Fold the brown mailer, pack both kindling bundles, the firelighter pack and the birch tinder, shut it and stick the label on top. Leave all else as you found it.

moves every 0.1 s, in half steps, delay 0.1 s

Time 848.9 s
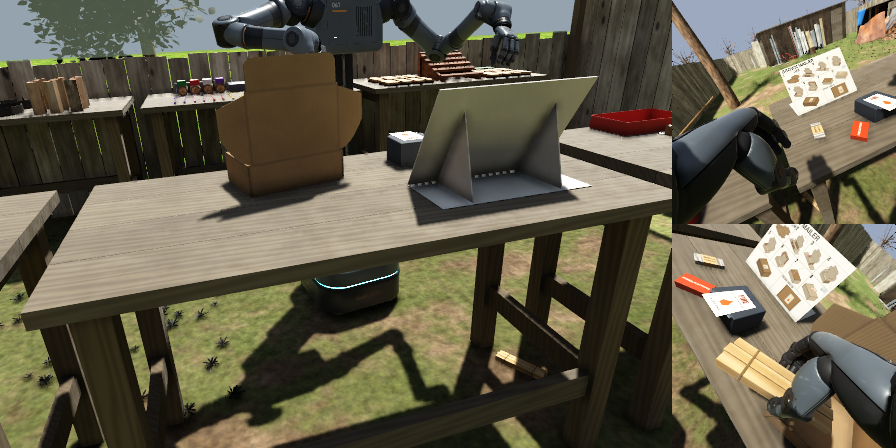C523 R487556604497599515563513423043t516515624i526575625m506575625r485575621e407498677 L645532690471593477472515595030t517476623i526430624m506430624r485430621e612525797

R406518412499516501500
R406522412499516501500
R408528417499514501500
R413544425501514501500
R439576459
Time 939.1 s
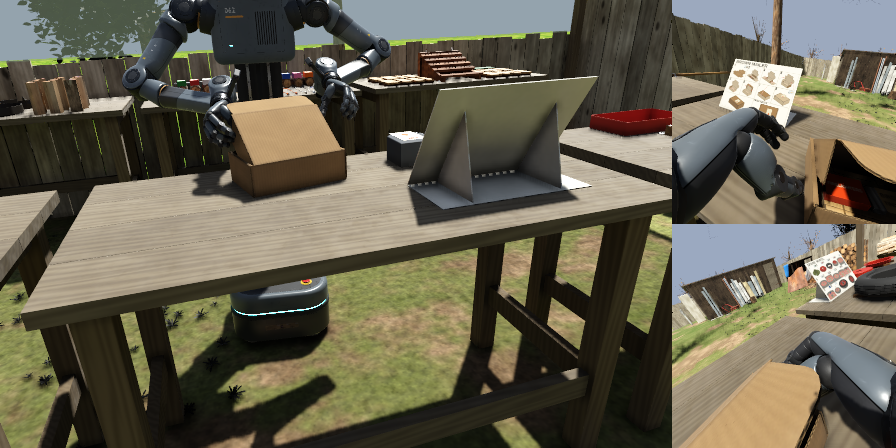C523 R426561562562556445434500425000t517538623i524554625m506553622r486560620e335535651 L496558609471571436420518557066t517495624i527411625m506414625r484411621e538521728

L518484455517556454500e560398433
L514484457518556455500
L513486458518556455500
L514486457518556455500
L514486457518556455500
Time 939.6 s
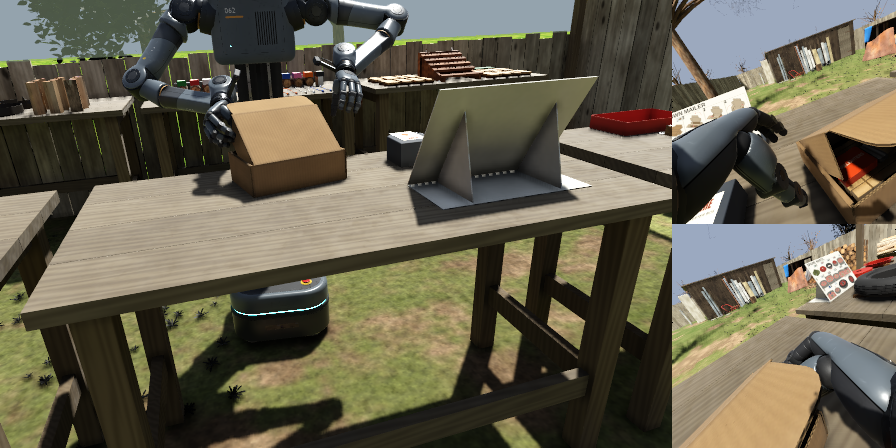C523 R426561562562556445434500425000t517538623i524554625m506553622r486560620e335535651 L500554598480591464473530591084t517504624i528404625m506403625r483403621e552495709

L514486457518554455500
L508486456517556457500
L499490455515558458500
L473498451511560468500
L445508450509560478500
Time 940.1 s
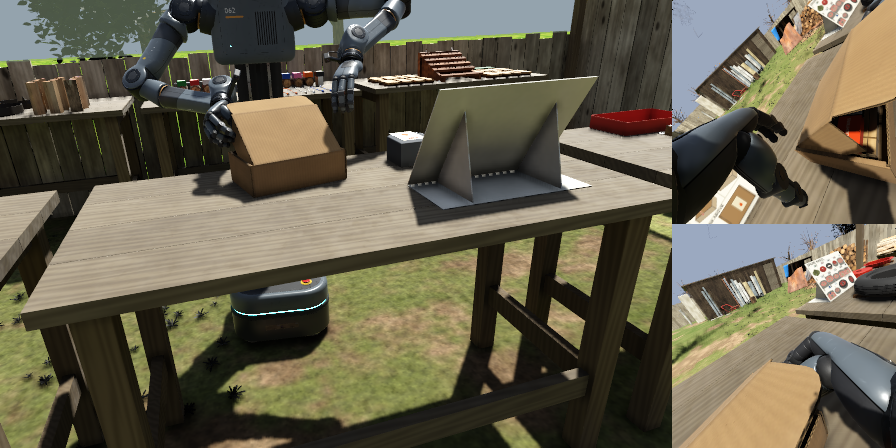C523 R426561562562556445434500425000t517538623i524554625m506553622r486560620e335535651 L502551586505599483532514594084t517504624i528404625m506403625r483403621e553481692

L435516457506552486500
L437524471503542492500
L455534496502526496500
Rt500511496i499489495r500499500 L473538512500514497500
R500504500t500504499i500496499r500499500 L487526512
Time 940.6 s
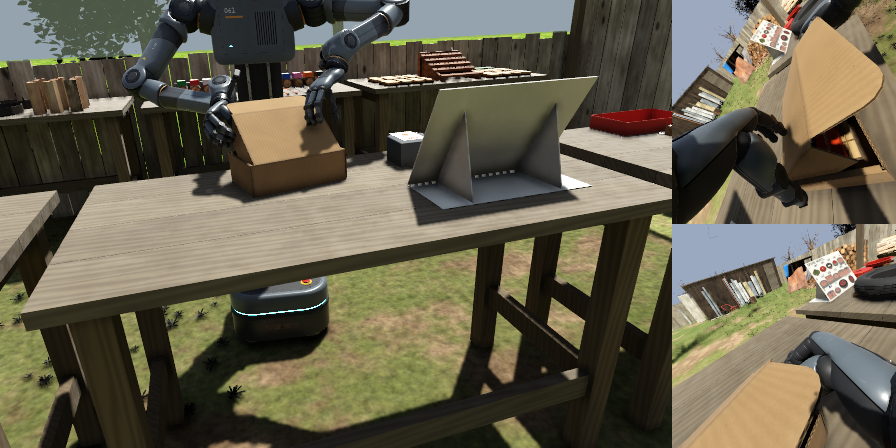C523 R426561562562556445434500425000t517538623i524554625m506553622r486560620e335535651 L488558580508599485566506575084t517503624i528404625m506403625r483403621e550487675

R500500497501500501500t500499500i500501500m500501500r500501500
Ri500501500m500502500r500502500
R499498501t501501500i500499500m500501500r500501500
R484498526501496501500t501501500i500501500m500501500r500501500
R460496548501486501500t501498499i500502499m500502500r500503500
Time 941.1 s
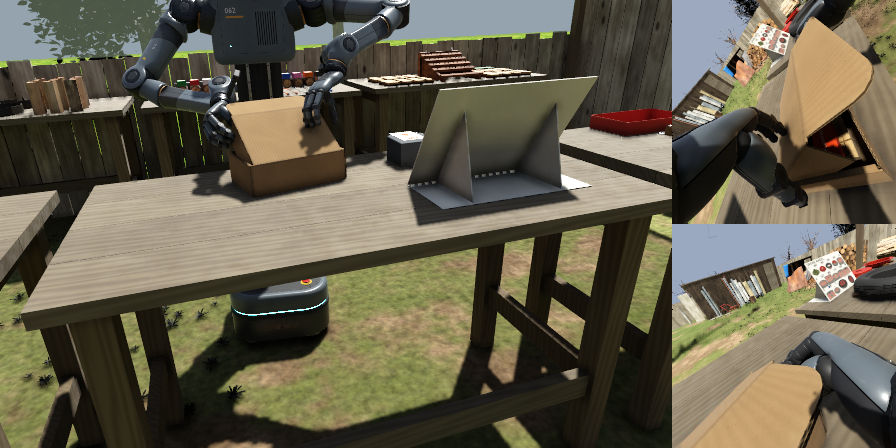C523 R425562563562557446434500425003t517535624i524556626m506554622r486561620e335535651 L487559580508598483566507575084t517503624i528403625m506403625r483403621e550489676

R427492530501466501500t500492499i501506498m500509501r499509500
R404484497500448503500t500498499i501505499m500504501r500503500e388406542
R417468476498438513500t499494499i501508500m500508501r499506501e408380510
R450452470496436525500t499491500i501511500m500511501r499509501e440360466 Li500503501
R485438473492442538500t499486501i501514501m500513501r499515500 L501502499i500502500
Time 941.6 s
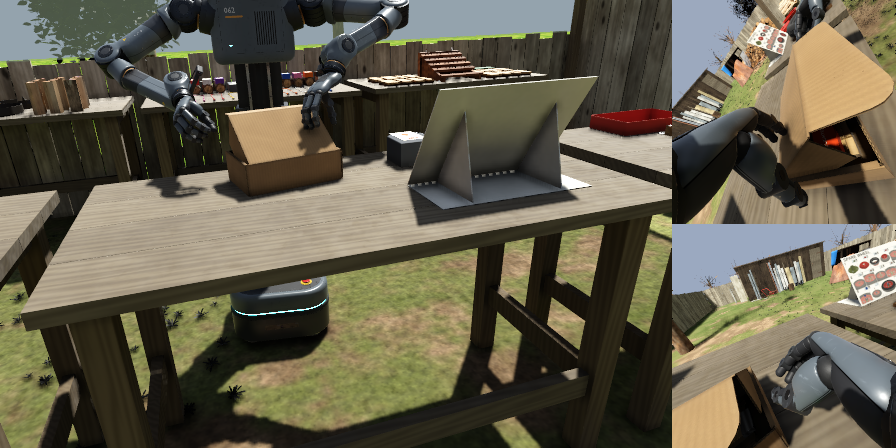C523 R407557567574562474470496405018t517528623i525563624m506563623r485568621e313517659 L486560581508598484567506574084t517503624i528403625m506403625r483403621e549489675

R511430479487450548500t500484501i502516501m500514501r499515500e495374439
R527428488484454553500t500486500i501515500m500515500r499513500e512392442
R541426497483454555500m500511500e524402441
R562430513481460550500t500496500r500503500
R587432528479468545500i500501500r500499500
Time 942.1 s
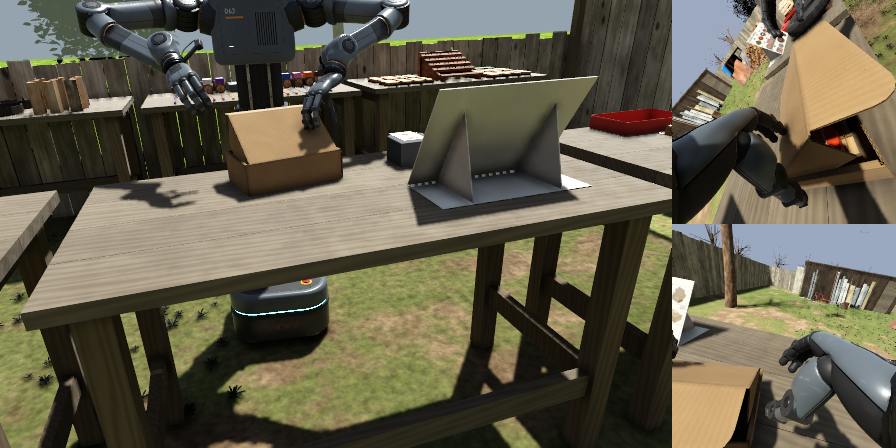C523 R412539564546588492520481404059t517509623i527585625m506584624r484588621e312485644 L487560581508598485567506574084t517503624i528403624m506403625r483403621e549489675

R606446543476478536500r500497500
R613462553477486528500
R610480561480492522500e577512436
R606494563481494518500e588518436
R587504555485496514500e584522449
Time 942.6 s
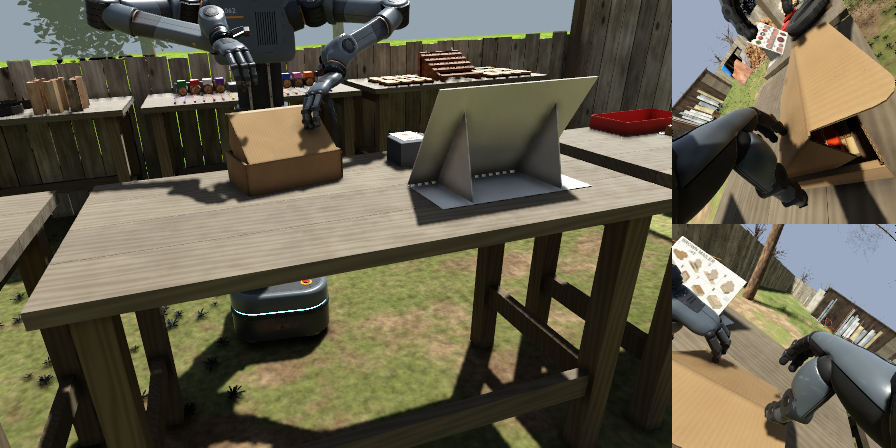C523 R440529577521596479542472413060t517508624i527585625m506585624r484585621e328481627 L487560581508598485567506574084t517503624i528403624m506403625r483403621e549489675

R568512546488496511500e572520463 Li500501501
R539506527e542510480
R512502510
R499500501500500500500
hold
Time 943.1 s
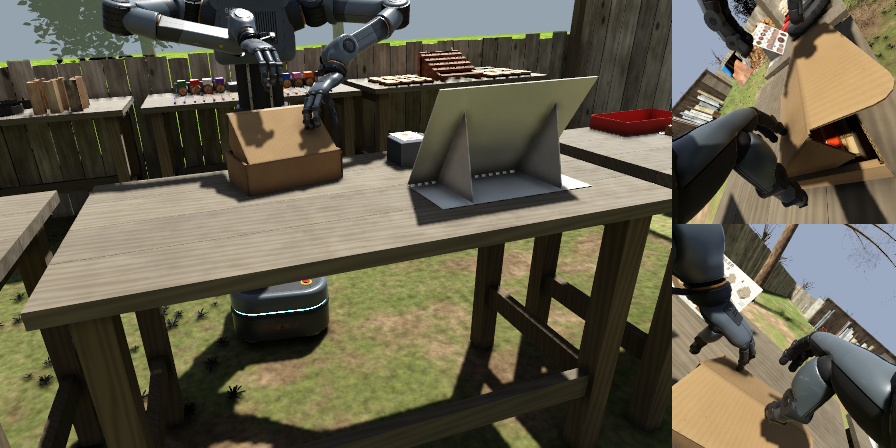C523 R452531585515595473545469416060t517508624i527585625m506585624r484585621e342485618 L487560581508598485567506574084t517503624i528403625m506403625r483403621e549489675

hold
R497530503506502503500
R491562505514502506500
R488570508515502508500e506520500 Li500501500
R490562507513502507500e503516500
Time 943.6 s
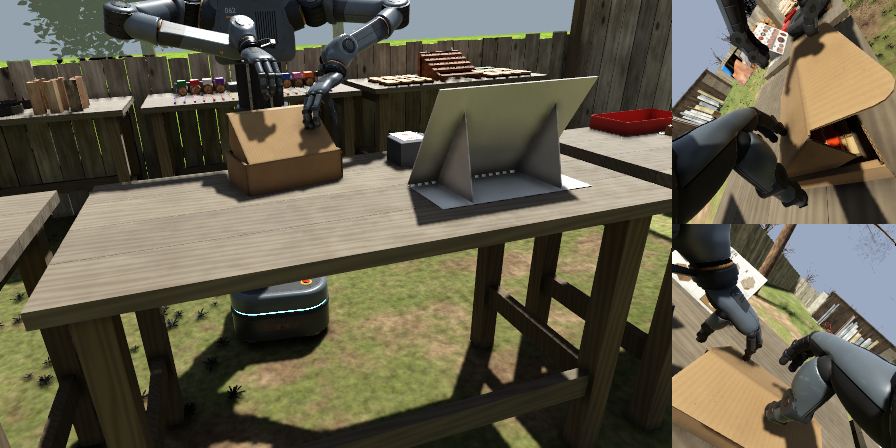C523 R451539586511597479545476414060t517508624i527585625m506585624r484585621e343488618 L487560581508598485567506574084t517503624i528404625m506403625r483403621e549489675

R494546505e506516500 Li500500499
R497534503 L502502496
R500520500497500497500 L514504468497502497500
R500514500494500497500 L526508434494506497500
R499512499493500496500 L534522410493508496500
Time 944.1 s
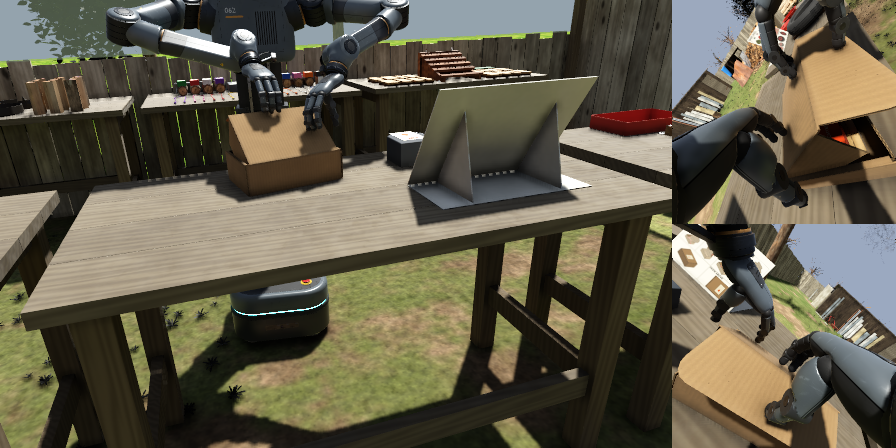C523 R450549587510598481545479413060t517508624i527585625m506585624r484585621e343492619 L489560576509598483568506573084t517503624i528404624m506403625r483403621e549490674

R500512497493500496500 L537540405490506493500
R500510497490500495500 L529566432489504494500e472538458
R501508499487500493500 L514584468490502495500e477548478
R500506500486500494500 L503576497493500496500e484550498
R500508500486500494500 L495552513494500497500e493540510
